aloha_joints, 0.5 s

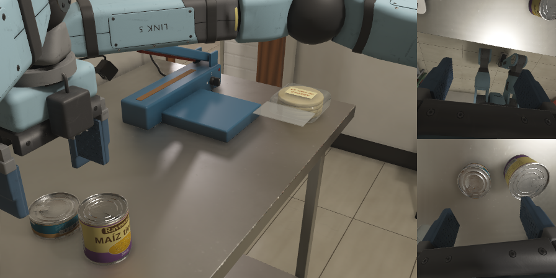R joints 96 -4 -96 47 -81 88 -39, 733 66 162, 1 1 -100, -100 0 -1, 94. L joints 105 45 -89 107 104 -98 63, 547 221 266, 0 0 -100, 0 -100 0, 94. Torso joints 232. Camera 215 469 521, 46 -74 -49, -85 -53 0
[1.835, 0.779, -1.555, 1.866, 1.811, -1.707, 1.106, 1.00, 1.673, -0.075, -1.680, 0.825, -1.421, 1.544, -0.673, 1.00, 0.232]

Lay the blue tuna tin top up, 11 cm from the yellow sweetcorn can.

[1.835, 0.779, -1.555, 1.866, 1.811, -1.707, 1.106, 1.00, 1.683, -0.057, -1.675, 0.869, -1.415, 1.552, -0.646, 1.00, 0.232]
